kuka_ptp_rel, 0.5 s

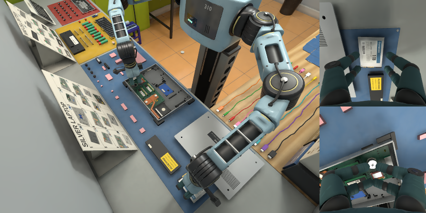R joints 84 35 -103 102 -94 77 0, 429 -109 41, -8 1 -100, -39 -92 3, 9, tips 19 -13 108, 19 13 109, -19 7 108, -19 -7 108. L joints 90 53 -110 58 -79 73 -1, 554 450 60, 0 0 -100, 100 -6 0, 57, tips 18 36 131, 19 -36 131, -19 -36 131, -19 36 131. Torso joints 688. Base. Camera 703 467 750, -33 -44 -84, -78 62 -2

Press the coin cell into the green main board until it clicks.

R: PTP_REL {A1 -0.72, A2 -0.27, A3 -1.90, A4 0.16, A5 -0.50, A6 -1.87, A7 -14.46}
R: GRIP(0.0)
R: SET_index({index_x 0.0, index_y -0.8, index_z -1.0})
L: PTP_REL {A1 -0.12, A2 -0.05, A3 0.00, A4 -0.09, A5 0.02, A6 -0.11, A7 -0.04}
L: GRIP(57.0)
SET_torso({t1 0.9})
